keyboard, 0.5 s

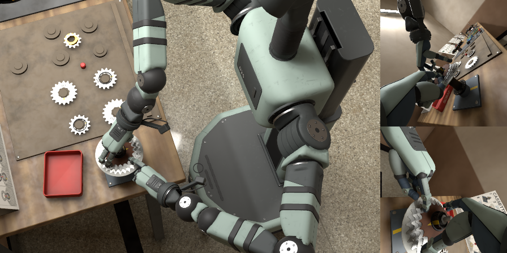R -169 1481 523, -9 99 8, -66 0 -75, 81, tips 13 -10 103, 20 89 104, 6 90 106, -8 34 56. L -107 1515 460, -39 87 30, 69 49 -53, 0, tips 27 -65 79, 24 -93 102, 4 -34 54, -8 -32 49. Base. Camera 2453, 1 93 37, 100 -1 0

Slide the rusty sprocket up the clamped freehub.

R> d1 f3 w1 L> index -1 1 0
